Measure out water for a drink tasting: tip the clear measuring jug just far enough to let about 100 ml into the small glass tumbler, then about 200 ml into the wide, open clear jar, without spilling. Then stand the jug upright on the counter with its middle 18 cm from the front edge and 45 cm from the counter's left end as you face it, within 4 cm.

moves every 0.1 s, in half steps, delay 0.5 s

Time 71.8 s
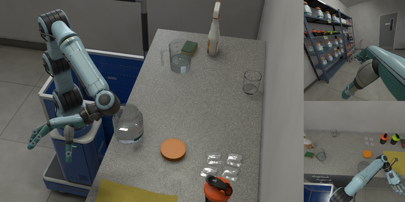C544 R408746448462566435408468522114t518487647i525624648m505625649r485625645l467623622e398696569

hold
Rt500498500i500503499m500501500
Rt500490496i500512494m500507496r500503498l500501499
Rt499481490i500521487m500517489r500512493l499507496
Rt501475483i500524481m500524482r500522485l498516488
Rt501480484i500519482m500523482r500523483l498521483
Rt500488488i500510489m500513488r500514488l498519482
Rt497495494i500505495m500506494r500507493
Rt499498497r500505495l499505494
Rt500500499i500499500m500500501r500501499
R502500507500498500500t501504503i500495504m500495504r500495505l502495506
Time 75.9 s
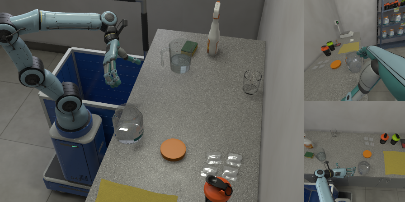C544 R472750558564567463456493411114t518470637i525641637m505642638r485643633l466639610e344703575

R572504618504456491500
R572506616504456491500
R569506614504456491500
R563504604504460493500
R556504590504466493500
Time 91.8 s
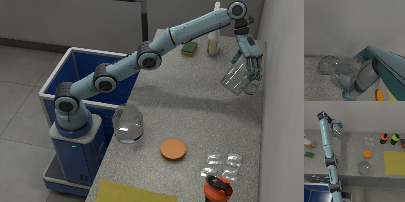C544 R598756566483598492562504422110t518487646i526620650m506610651r485612644l467613627e492752590

hold
hold
hold
hold
hold
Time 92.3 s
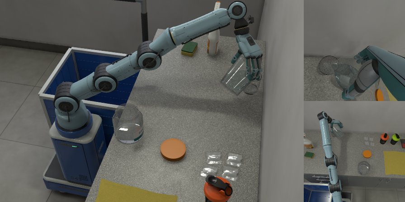C544 R598756566483598492562504422110t518487646i525620650m506609651r485612644l467613627e492752590

hold
hold
hold
hold
R496498501
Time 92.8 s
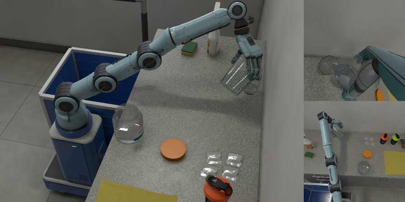C544 R598756566483598492562504422110t518487646i525620650m506609651r485612644l467613627e492752590

hold
hold
hold
hold
hold
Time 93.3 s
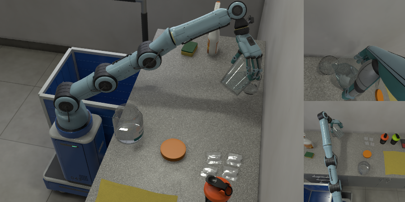C544 R598756566483598492562504422110t518487646i525620650m506609651r485612644l467613627e492752590

hold
hold
hold
hold
hold
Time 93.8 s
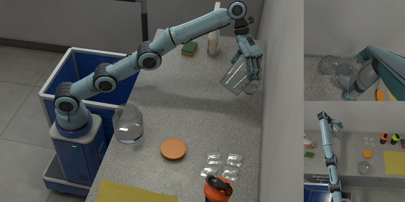C544 R598756566482598492562505422110t518487646i525620650m506609651r485612644l467613627e492752590

hold
hold
Ri500482504m500491499
hold
hold
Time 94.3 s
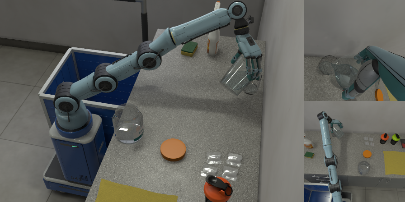C544 R598756566482598492562505422110t518487646i525620650m506609651r485612644l467613627e492752590

hold
hold
hold
hold
hold
